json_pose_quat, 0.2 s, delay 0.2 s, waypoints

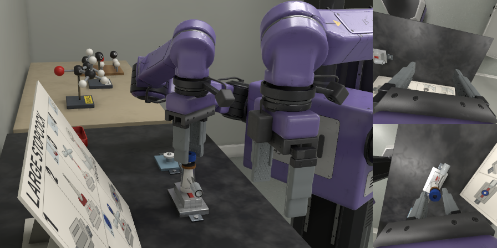R 473 -37 112, 0 0 -100, 99 12 0, 38. L 556 220 161, 0 0 -100, 48 88 0, 94. Base. Camera 1044 522 444, -67 -67 -32, -71 70 3
{"right": {"position": [0.473, -0.037, 0.112], "rotation": [0.003, 0.662, 0.750, 0.000], "gripper": 0.038}, "left": {"position": [0.556, 0.220, 0.161], "rotation": [0.002, -0.246, -0.969, 0.000], "gripper": 0.094}, "base": [0.000, 0.000, 0.000]}

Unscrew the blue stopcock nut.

{"right": {"position": [0.474, -0.037, 0.112], "rotation": [0.001, 0.924, 0.382, 0.002]}, "base": [0.001, 0.000, 0.000]}
